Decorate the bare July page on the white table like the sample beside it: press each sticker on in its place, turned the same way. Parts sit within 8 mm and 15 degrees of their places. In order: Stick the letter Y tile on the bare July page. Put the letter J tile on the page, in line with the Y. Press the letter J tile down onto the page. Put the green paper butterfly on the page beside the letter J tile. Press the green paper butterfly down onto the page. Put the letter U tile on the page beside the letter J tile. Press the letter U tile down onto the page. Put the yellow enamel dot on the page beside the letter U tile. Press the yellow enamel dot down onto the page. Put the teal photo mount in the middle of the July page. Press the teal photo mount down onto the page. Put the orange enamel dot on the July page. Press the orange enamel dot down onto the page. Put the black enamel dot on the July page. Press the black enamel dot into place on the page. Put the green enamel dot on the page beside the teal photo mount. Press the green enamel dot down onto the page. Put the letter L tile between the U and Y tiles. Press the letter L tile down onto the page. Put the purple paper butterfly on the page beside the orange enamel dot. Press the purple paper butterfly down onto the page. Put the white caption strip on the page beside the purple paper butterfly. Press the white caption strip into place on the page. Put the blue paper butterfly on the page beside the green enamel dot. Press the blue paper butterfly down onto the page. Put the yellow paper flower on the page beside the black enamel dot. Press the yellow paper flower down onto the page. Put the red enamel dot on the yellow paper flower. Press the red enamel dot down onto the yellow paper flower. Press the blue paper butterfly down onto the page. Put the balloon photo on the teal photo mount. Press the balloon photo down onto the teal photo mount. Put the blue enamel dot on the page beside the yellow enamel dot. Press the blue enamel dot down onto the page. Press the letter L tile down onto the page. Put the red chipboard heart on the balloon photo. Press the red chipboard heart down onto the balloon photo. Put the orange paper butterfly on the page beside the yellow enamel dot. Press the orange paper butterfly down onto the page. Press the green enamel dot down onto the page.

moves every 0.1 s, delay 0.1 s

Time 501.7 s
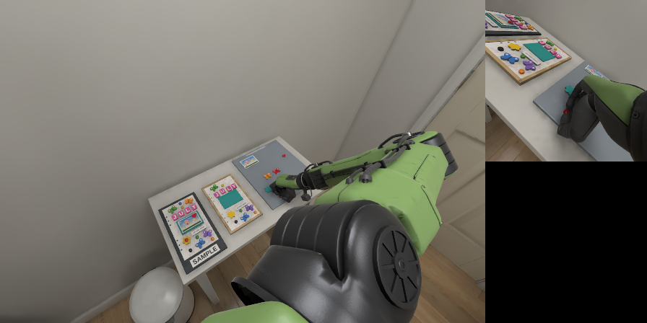C548 R540681363493599493425499566006t518532606i518562608m506543574r490540566e588575319 E449548

Ri501495500
Rt500499500i501495500
Rt500497500i501495500
Rt500499499i500499499
Rt500503498i500497497m500500498r500500498
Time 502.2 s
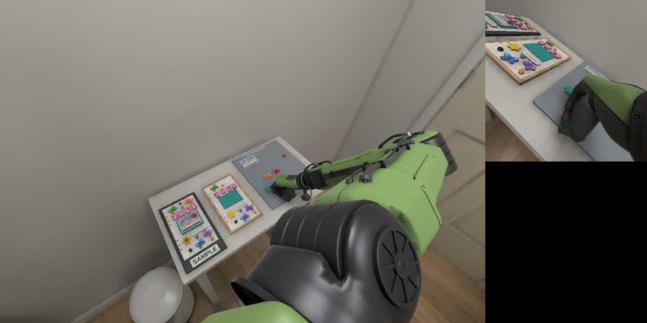C548 R540681363493599493425499566002t518533606i519556608m506543574r490540566e588574319 E449548

Rm500500497r500500497
Rt500503499i500496499m500500497r500500497
Rt501504498i501495498m500500497r500500497
R500500500499500500500t500502499i500497499m500500497r500500497
R500498500498499500500t500503499m500500497r500500497
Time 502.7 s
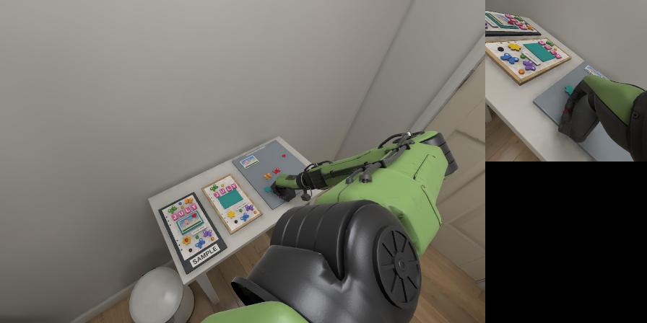C548 R540681363493599492425500566001t518534606i519556608m507544570r490540562e588574319 E449548

R500494501496497501500t500502499m500500497r500501497
R500488501492495502500m500500497
R499488500492496502500r500501499
R499493500496498501500
hold
